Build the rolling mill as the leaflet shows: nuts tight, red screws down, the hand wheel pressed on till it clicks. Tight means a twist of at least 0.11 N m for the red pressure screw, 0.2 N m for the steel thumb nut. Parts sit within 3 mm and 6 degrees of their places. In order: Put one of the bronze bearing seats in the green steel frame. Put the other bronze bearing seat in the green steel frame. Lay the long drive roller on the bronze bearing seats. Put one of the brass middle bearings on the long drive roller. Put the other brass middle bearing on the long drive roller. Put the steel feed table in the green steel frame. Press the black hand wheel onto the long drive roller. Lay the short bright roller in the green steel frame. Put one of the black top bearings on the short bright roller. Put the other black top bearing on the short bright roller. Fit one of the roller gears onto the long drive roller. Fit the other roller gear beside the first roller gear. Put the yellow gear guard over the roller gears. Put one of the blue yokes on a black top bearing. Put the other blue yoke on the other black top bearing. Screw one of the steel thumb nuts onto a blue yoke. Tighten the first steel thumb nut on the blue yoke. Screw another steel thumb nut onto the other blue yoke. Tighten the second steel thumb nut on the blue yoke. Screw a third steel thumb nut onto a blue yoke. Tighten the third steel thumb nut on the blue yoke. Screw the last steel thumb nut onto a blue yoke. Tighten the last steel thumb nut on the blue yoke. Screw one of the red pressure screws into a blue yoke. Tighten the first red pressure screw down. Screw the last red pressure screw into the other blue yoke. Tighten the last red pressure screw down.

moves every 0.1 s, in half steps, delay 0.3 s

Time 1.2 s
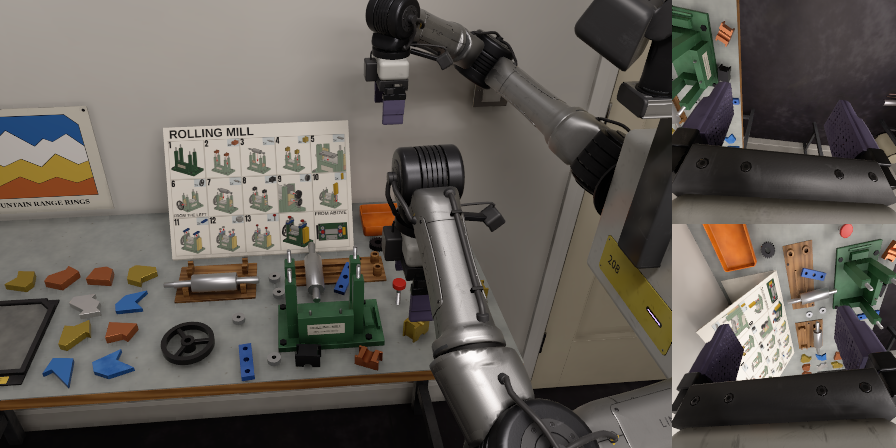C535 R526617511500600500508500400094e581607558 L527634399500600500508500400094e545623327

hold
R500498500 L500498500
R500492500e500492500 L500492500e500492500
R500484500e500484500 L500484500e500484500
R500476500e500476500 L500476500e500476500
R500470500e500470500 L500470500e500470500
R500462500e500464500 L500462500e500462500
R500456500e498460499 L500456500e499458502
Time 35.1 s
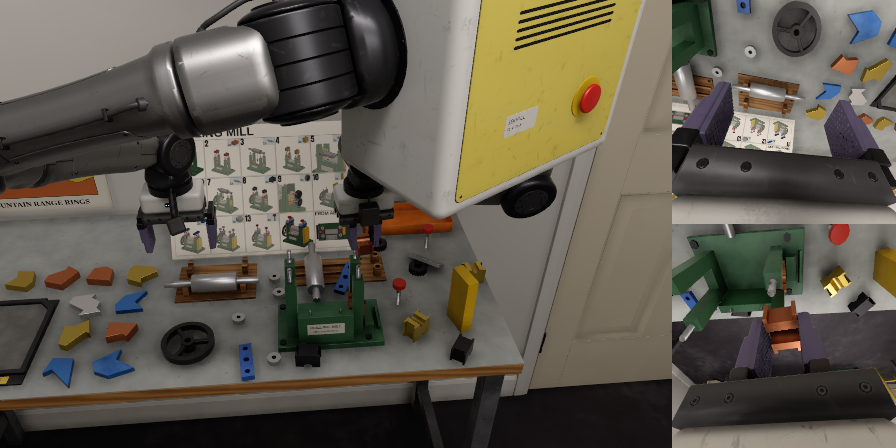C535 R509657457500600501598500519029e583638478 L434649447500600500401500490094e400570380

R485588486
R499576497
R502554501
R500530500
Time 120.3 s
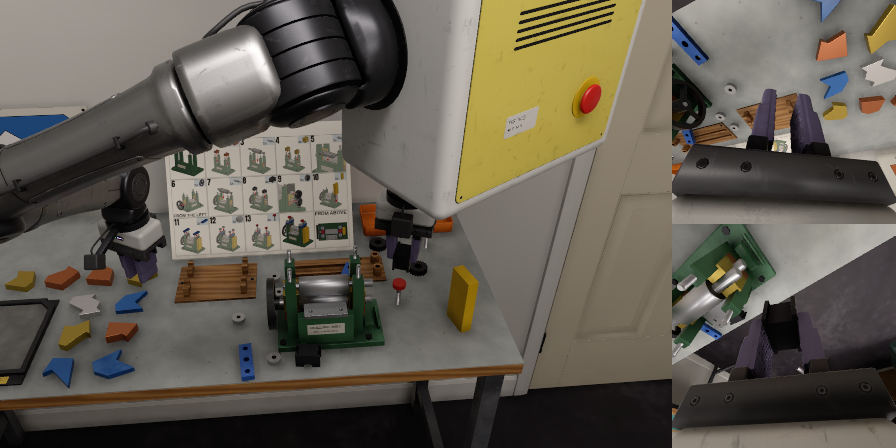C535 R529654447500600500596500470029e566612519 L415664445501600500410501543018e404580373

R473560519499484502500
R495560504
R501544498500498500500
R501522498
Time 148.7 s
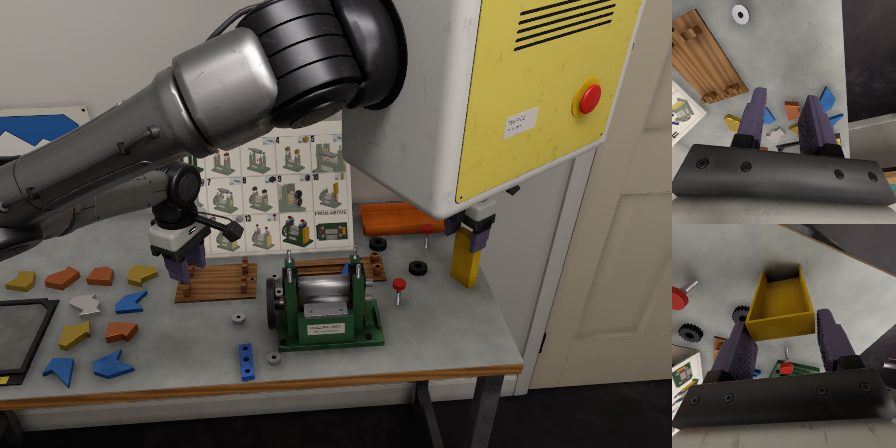C535 R566678490501600501557500418062e627592526 L435664447500600500456500410035e406586377

R463492520506530469500
R454500527511538460500
R445526531514542455500
R443552530518544453500
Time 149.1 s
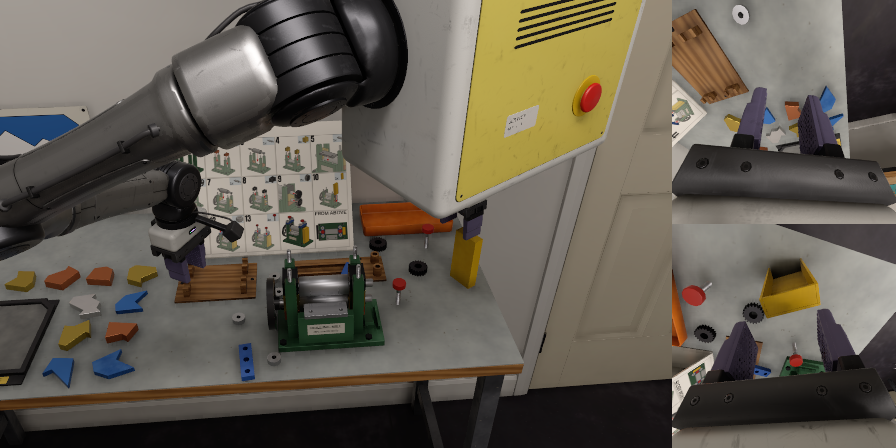C535 R563672492513599502547495412062e622591529 L435664447500600500457500410035e406586377

R454570524518534462500
R469576514514522476500
R487566506509510489500
R496546502504502498500
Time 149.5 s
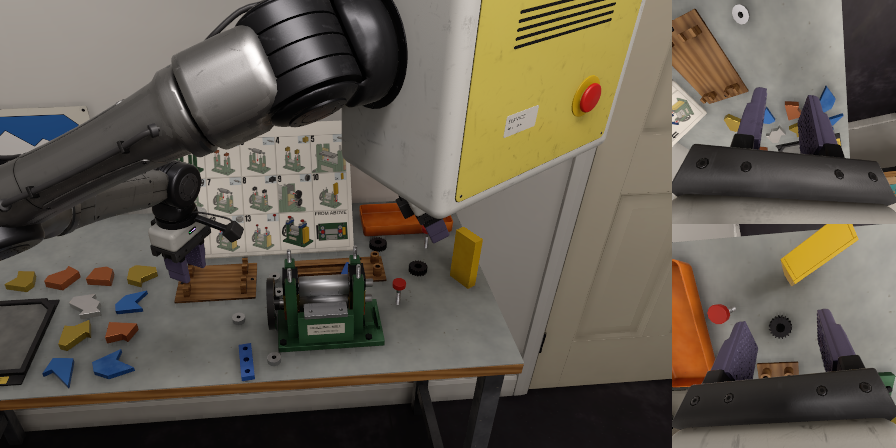C535 R552678498542591503519495402062e600602529 L435664447500600500456500410035e406586377

R501524503500500500500
R502508501500500500500
R500500500
hold
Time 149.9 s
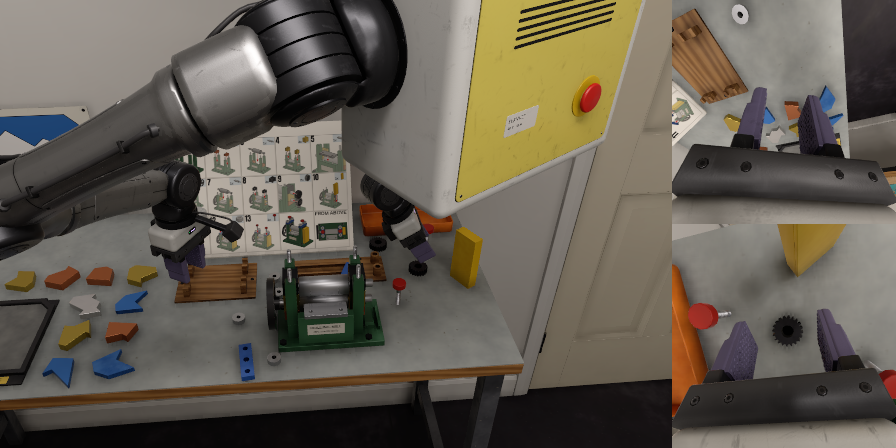C535 R548692500553585504508500400062e589610524 L435664447500600500456500410035e406586377

R500502500500500500490
R501514503
R501528503
R500538500
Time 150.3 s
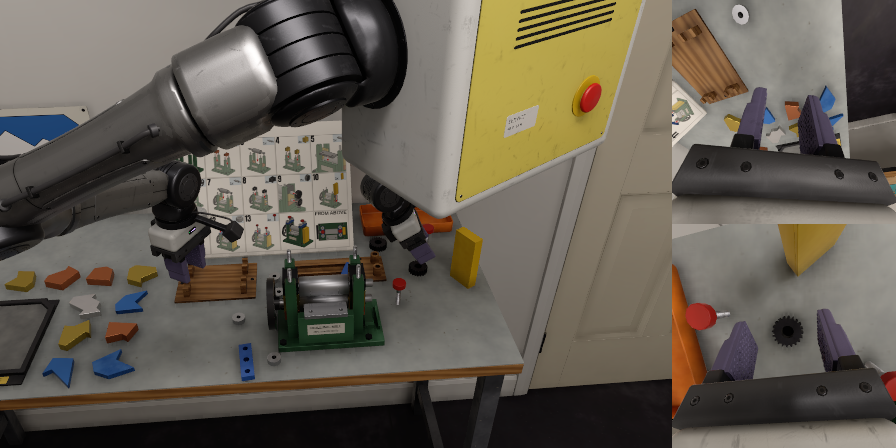C535 R548692500553585504508500400062e589611524 L435664447500600500456500410035e406586377

R500544500e485514489
R500540500e485512489
R499530502
R498516499
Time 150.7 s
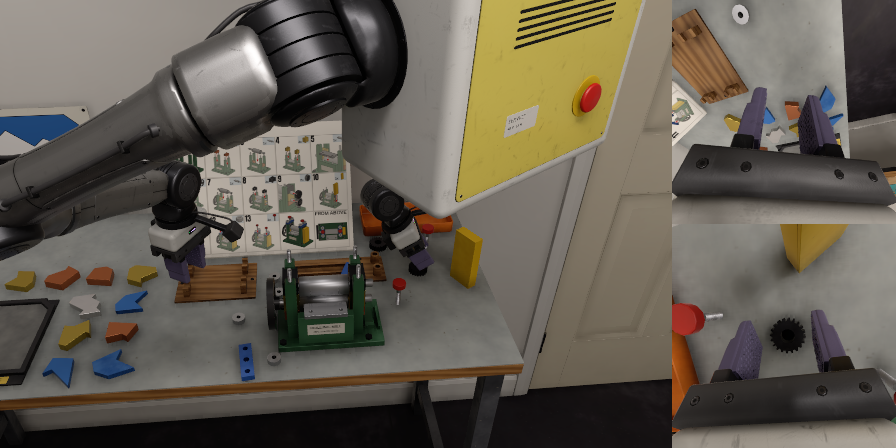C535 R548698501553584504508500400052e587613521 L435664447500600500457500410035e406586377

hold
hold
R502500501
hold
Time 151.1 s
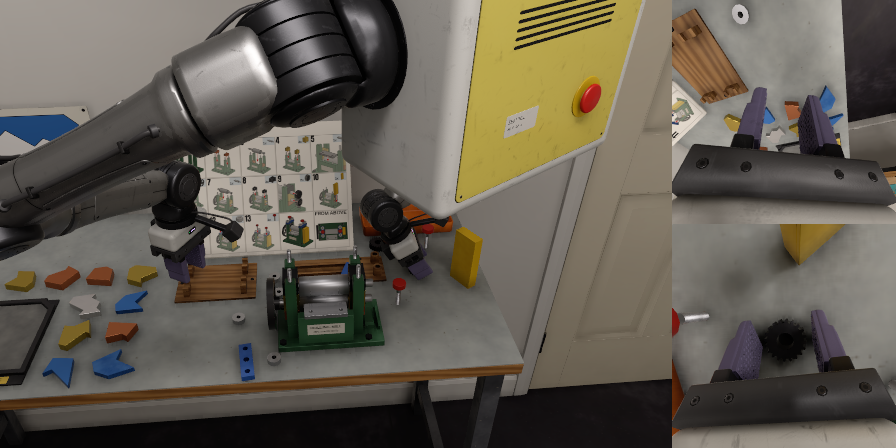C535 R548705501553585504508500400052e585615519 L435664447500600500457500410035e406586377

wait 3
R502500501499500502460
R502500501499500502460
R500500500500500500460
hold
R498500499500500500460
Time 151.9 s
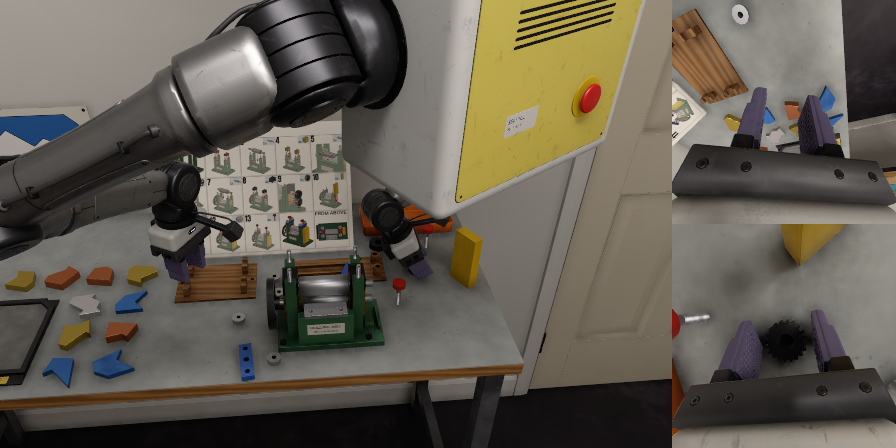C535 R548705501552585504508500400052e585615519 L435664447500600500456500410035e406586377

R500500500500500500490
R500500500500500500490
R500500500500500500490
hold
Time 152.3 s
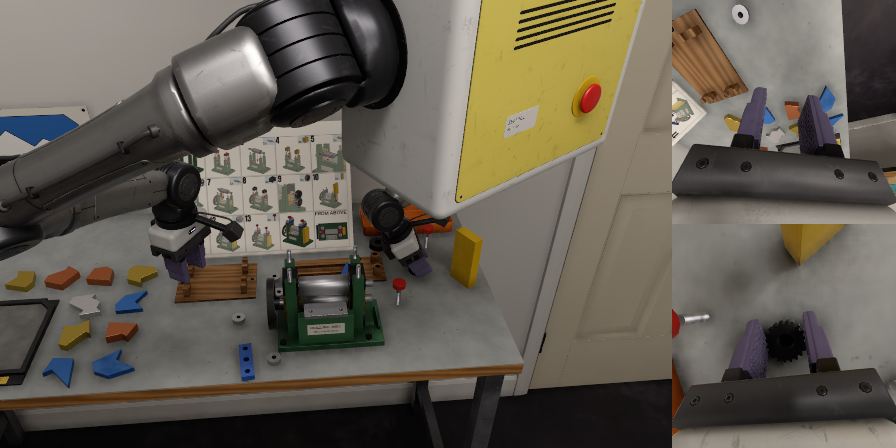C535 R548705501553585504508500400037e585615519 L435664447500600500457500410035e406586377

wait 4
R500484500
R501462498501500503500
R494440490500498512500
R487428479501494526500
R476432461502488548500
R470442443504484565500
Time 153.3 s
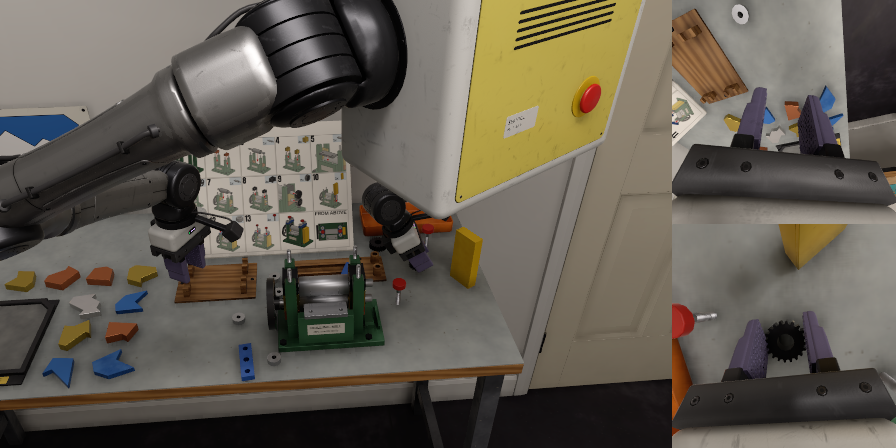C535 R548699500551586505508500400037e587613521 L434664447500600500457500410035e406586377

R468460435505482570500
R465474433508482574500
R464482435510482575500e559514470
R465488433512482574500e555520460
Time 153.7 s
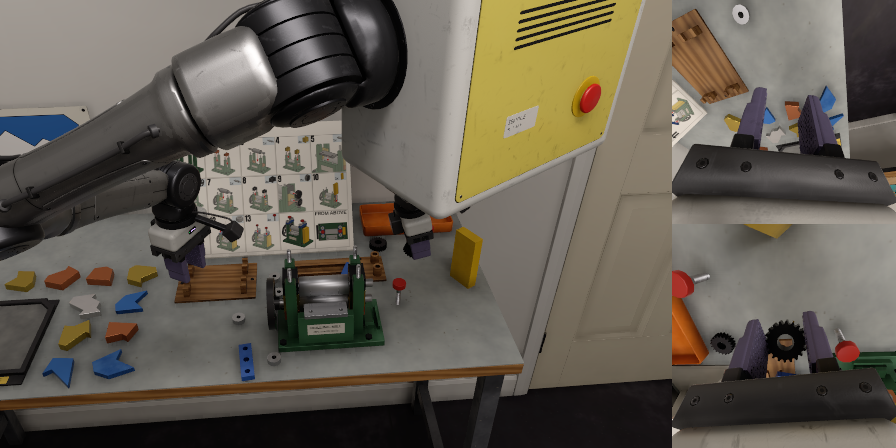C535 R544686492520597509515506401037e599608525 L435664447501600500456500410035e406586377

R467492437513484573500e552528450
R470494436514484571500e549534440
R474502441517486566500e540538435
R475508444518488561500e529540431
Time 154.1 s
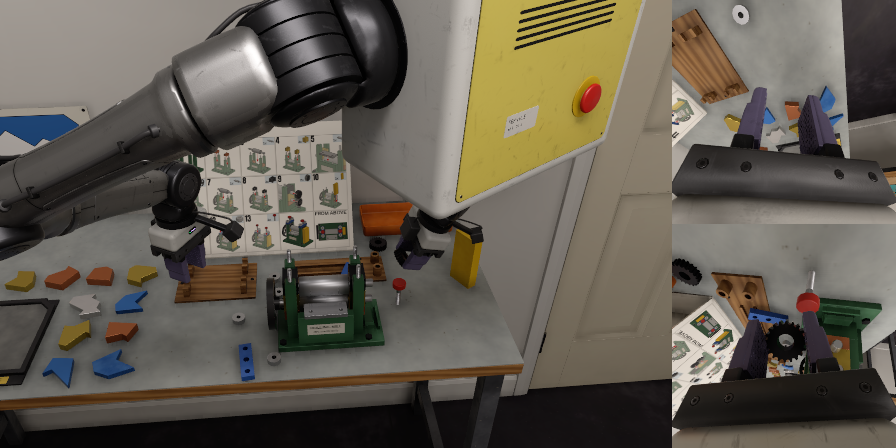C535 R536681478465592516520524405037e612610519 L435664447501600500457500410035e406586377

R478522450514490552500e512540435
R482554464509492536500e488542445
R480566479507496520500e471538458
R471542490
